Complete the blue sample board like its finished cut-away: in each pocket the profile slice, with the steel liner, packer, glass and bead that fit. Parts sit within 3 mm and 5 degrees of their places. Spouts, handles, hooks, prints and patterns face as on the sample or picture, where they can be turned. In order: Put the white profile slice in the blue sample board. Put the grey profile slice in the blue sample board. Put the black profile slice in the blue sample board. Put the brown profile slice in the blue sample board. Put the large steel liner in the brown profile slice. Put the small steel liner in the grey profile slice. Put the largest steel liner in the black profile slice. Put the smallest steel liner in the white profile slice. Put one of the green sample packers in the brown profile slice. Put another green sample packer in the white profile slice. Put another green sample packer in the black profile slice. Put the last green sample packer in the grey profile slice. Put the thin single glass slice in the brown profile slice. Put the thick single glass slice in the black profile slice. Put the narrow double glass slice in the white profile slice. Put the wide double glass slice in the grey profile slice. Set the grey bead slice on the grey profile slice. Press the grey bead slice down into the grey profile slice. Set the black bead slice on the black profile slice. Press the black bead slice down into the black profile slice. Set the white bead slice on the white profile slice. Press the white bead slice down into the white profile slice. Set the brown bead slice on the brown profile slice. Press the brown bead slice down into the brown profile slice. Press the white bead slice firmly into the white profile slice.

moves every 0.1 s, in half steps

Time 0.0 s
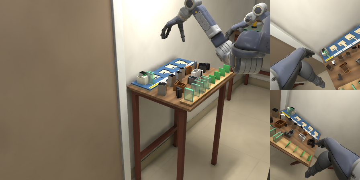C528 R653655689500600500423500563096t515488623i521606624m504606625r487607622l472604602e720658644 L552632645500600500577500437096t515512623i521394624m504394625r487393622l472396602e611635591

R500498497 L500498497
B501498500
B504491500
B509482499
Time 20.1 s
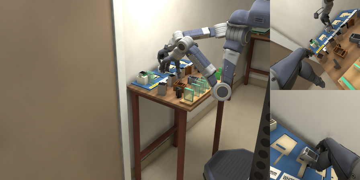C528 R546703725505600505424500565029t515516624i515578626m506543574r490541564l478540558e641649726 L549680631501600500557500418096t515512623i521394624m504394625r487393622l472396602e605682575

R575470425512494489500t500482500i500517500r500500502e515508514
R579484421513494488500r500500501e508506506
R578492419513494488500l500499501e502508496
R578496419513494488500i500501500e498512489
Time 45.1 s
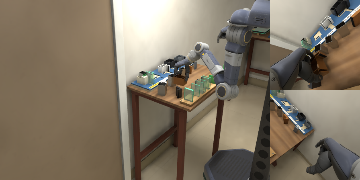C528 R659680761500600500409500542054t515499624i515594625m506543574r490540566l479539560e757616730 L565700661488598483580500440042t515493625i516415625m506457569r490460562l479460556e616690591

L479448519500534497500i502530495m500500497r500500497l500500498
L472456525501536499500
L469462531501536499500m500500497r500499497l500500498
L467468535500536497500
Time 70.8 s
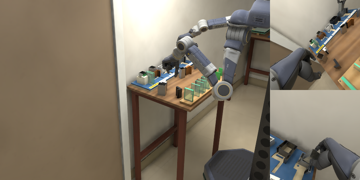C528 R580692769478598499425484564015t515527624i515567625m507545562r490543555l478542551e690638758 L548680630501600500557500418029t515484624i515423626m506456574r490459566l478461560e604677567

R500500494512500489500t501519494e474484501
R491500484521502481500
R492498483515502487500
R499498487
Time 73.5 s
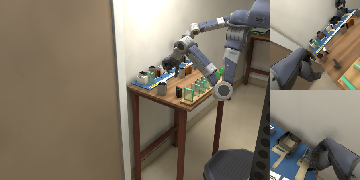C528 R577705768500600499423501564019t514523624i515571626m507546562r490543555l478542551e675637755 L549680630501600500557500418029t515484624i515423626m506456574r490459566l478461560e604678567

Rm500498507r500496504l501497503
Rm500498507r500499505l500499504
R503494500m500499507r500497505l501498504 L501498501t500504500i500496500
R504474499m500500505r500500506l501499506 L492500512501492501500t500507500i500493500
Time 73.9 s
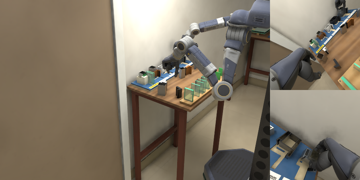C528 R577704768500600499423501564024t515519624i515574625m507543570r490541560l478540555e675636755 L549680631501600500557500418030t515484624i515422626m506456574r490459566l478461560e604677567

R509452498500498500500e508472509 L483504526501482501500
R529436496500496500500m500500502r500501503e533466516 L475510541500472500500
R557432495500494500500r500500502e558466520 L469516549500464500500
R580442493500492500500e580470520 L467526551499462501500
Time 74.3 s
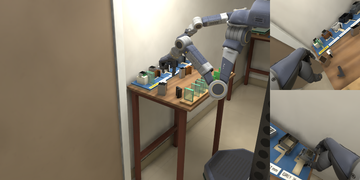C528 R583692768500600499421501562025t515519624i515575626m507543573r490541565l479539559e682630758 L543682639501600500572500430039t515490624i515416626m506456574r490459566l478461560e599678572

R594456491500490500500e591474515 L470536548499462501500
R600468488500490500500 L477548540500460500500
R600474488500492500500 L483552529501462501500
R601480487499492499500 L491550516501468501500
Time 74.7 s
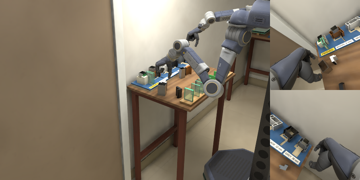C528 R603684766500600500418500557025t515519624i515575626m507543574r490540566l479539559e704626760 L537692648501600500589499454039t515490624i515416626m506456574r490459566l478461560e597681580

R604482487499492499500e602486481 L497542508500476503500
R603484489500492500500e602482473 L500528503499484501500e514506509
R603488489500490500500e602484465 L500514500500490500500
R601492487499490499500e600488456 L500506497
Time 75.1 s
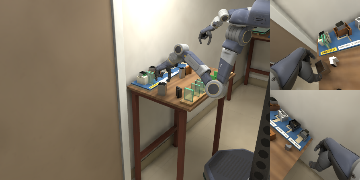C528 R625681763500600500414500551025t515519624i515575626m507543574r490540566l479539559e727623754 L536699649500600500594500466039t515490624i515416626m506456574r490459566l478461560e601683582

R601492487499492499500e599484446 L500502497
R601492487500492500500
R600494488500492500500
R584496489499494499500
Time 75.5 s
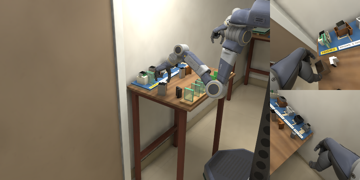C528 R647680761500600500411500546025t515519624i515575626m507543574r490540566l479539559e748621740 L536699649500600500594500466039t515490624i515416626m506456574r490459566l478461560e601683582

R566496492499494499500
R544498495
R526498496500498500500
R513500496e509490489
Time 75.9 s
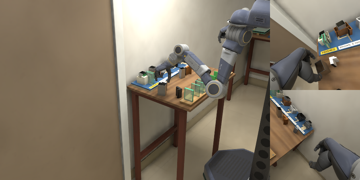C528 R658679760500600500410500543025t515519624i515575626m507543574r490540566l479539559e757620730 L536699649500600500594500466039t515490624i515416626m506456574r490459566l478461560e601683582

Re501492499
hold
hold
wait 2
L500500497
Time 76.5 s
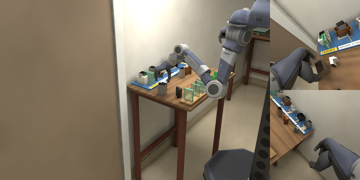C528 R658679760500600499410500543025t515519624i515575626m507543574r490540566l479539559e757619730 L536699649500600500594500466039t515490624i515416626m506456574r490459566l478461560e601683582

L499500496
hold
hold
hold
L501516499
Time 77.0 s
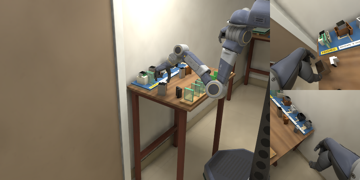C528 R658679760500600499410500543025t515519624i515575626m507543574r490540566l479539559e757619730 L536699649500600500594500466039t515490624i515416626m506456574r490459566l478461560e601683582

L501532499501498501500t500498500
L501536499t500499500i500502500
L501532499t500494500i500504500
L501522499i500504500
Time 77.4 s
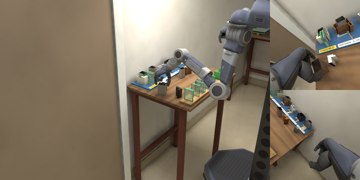C528 R658679760500600499410500543025t515519624i515575626m507543574r490540566l479539559e757619730 L536706649500600500594500467036t515489624i515417626m506456574r490459566l478461560e607686584

L501510499i500505500
L499504499t500497500i500505500
Lt500497500i500505500
Lt500501500i500505500
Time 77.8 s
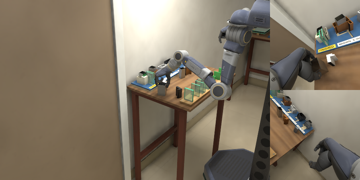C528 R658679760500600499410500543025t515519624i515575626m507543574r490540566l479539559e757619730 L536708649500600501594500467029t515484624i515423626m506456574r490459566l478461560e608687584

Li500502500
Lt501491499i501509499m500500499r500500499l501500499
Lt502480497i502518496m500500497r500500497l501500497
L503494497t502473494i503525493
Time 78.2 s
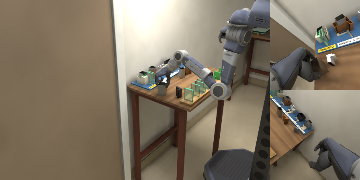C528 R658679760500600499410500543025t515519624i515575626m507543574r490540566l479539559e757619730 L536708649500600500594500467027t515483624i516426625m506456572r490459564l479461558e608687584

L503474497m500500497r500500497
L501448499t502473493i503526492m500500497r500500497l501499497e458480489
L503422506499502501500m500500497e433470488
L505412517t502474494m500500497r500500497e421464499
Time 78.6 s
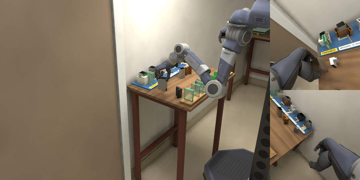C528 R658679760500600499410500543025t515519624i515575626m507543574r490540566l479539559e757619730 L536695650499600500594501467026t515482624i516426625m506456568r490459561l479460555e600683583

L514432552499506501500m500500497r500500497l500500498e422466521
L522462585498510504500e430470541
L526482601497510505500m500500497r500499497l500500498e436474555
L526486603497510505500e443472562
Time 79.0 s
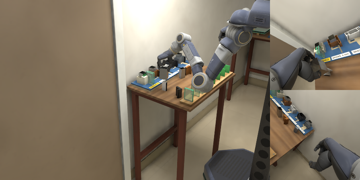C528 R658679760500600499410500543025t515519624i515575626m507543574r490540566l479539559e757619730 L541688668496600498592502461026t515483624i516426625m506456565r490459558l479460552e584676590

L526490603498510504500e451472568
L527492602498512504500m500499498r500499499l500499499e458472573
L527494602500512506500e466472576
L527494602500510506500e473472578
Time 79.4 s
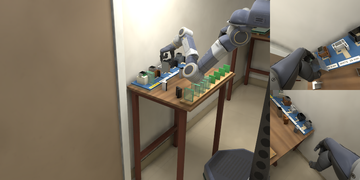C528 R658679760500600499410500543025t515519624i515575626m507543574r490540566l479539559e757619730 L546686691493600497588505453026t515483624i516426625m506455563r490458557l479459551e575670606

L527496602500510506500r499499499l500499499e480470582
L527496602500512506500e487468581
L526496601500512506500e494466583
L526496601500510506500e501466582
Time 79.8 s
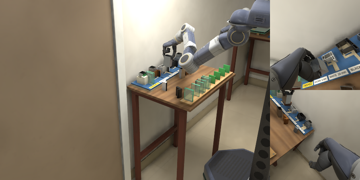C528 R658679760500600499410500543025t515519624i515575626m507543574r490540566l479539559e757619730 L552686714489599496584507446026t515483624i516426625m506455563r490457556l478459551e572663625

L526498601500510506500e508466584
L526500601500512506500e515464583
L526502601501512504500e524464581
L526502598501510504500e531462580
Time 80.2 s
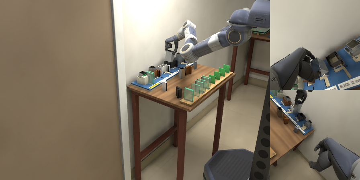C528 R658679760500600499410500543025t515519624i515575626m507543574r490540566l479539559e757619730 L557687737485599496579509439026t515483624i516426625m506455563r490457556l478459551e575655643

L521504580501508504500e532466568
L515504562501508504500
L508504536
L502504517501502501500
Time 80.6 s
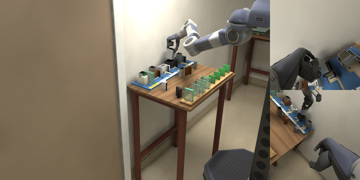C528 R658679760500600499410500543025t515519624i515575626m507543574r490540566l479539559e757619730 L560688749483598496576511436026t515483624i516426625m506455563r490457556l478459551e581649655

L500502506
hold
hold
hold
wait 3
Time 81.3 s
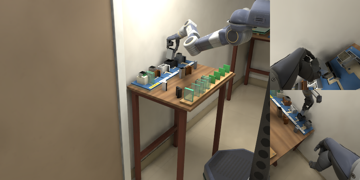C528 R658679760500600499410500543025t515519624i515575626m507543574r490540566l479539559e757619730 L560688750482598497576511436026t515483624i516426625m506455563r490457556l478459551e582649656

L500498494
hold
hold
hold
L499506499499502501500
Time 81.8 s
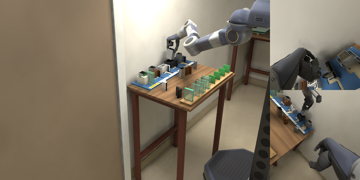C528 R658679760500600499410500543025t515519624i515575626m507543574r490540566l479539559e757619730 L560688750482598497576511436026t515483624i516426625m506455563r490457556l478459551e582649655

L499516499
L500518497499500501500
L500512497t503473493i502526493
L503504500500500500500
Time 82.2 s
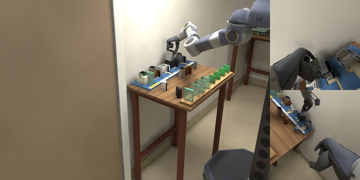C528 R658679760500600499410500543025t515519624i515575626m507543574r490540566l479539559e757619730 L560692750482598496575511435026t515483624i516426625m506455563r490457556l478459551e583650656

L504500502501500499500
L496498493512502489500
L490500482521502481500
L491500478516500485500
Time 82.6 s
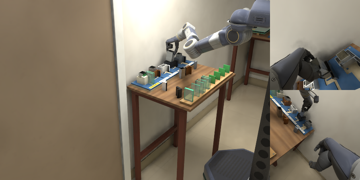C528 R658679760500600499410500543025t515519624i515575626m507543574r490540566l479539559e757619730 L560693749489599503576511435026t516482624i514426625m506455563r490457556l478459551e581653651

L498498486
L496500498493500490500t501474494
L490504507485500484500
L493510507488500487500
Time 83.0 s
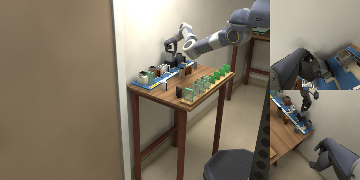C528 R658679760500600499410500543025t515519624i515575626m507543574r490540566l479539559e757619729 L558693749497600501576502435026t516482624i514426625m506455563r490457556l478459551e581652652

L496518501
L497530497
L499538496t500473493
L500534497
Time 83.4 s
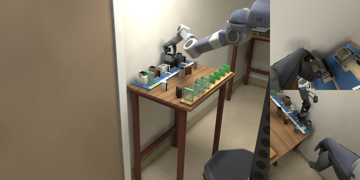C528 R658679760500600499410500543025t515519624i515575626m507543574r490540566l479539559e757619730 L558700749500600499576499435026t516482624i514426625m506455563r490457556l478459551e582652653

L500526497
L500516497
L502510496
hold
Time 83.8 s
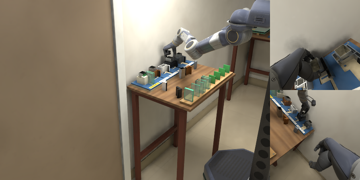C528 R658679760500600499410500543025t515519624i515575626m507543574r490540566l479539559e757619730 L558705750500600499576499435026t514482624i514426625m506455563r490457556l478459551e583654653

hold
Lt501480496i504520495
Lt500493499i501507499
R500498497 Lt500501500i500499500
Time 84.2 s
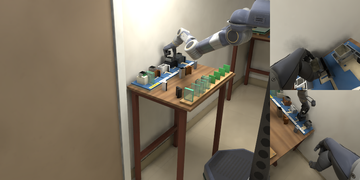C528 R658679760500600499410500543025t515519624i515575626m507543574r490540566l479539559e757619730 L558705749500600499576499435027t514483624i515426625m506455563r490457556l478459551e584654653

Lt500502500i499498500
Lt500503500i499497500
Lt500503500i500496500
Lt500506500i500493500m500501505r500500503l500501503
